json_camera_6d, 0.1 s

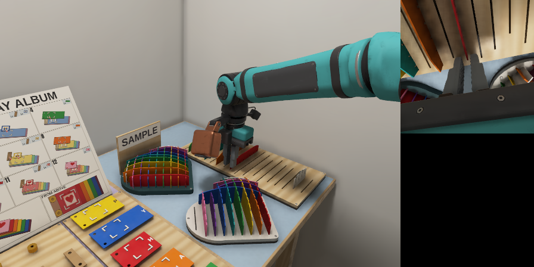R 88 83 876, -3 90 44, 76 30 -58, 12. Base. Camera 482, 3 -90 -44
{"arm": {"position": [0.088, 0.083, 0.876], "rotation": [0.652, -0.314, 0.690, 0.758, 0.303, -0.578], "gripper": 0.012}, "base": [0.000, 0.000, 0.000]}

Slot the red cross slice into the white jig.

{"arm": {"position": [0.087, 0.094, 0.881], "rotation": [0.652, -0.311, 0.692, 0.758, 0.303, -0.578], "gripper": 0.012}, "base": [0.000, 0.000, 0.000]}
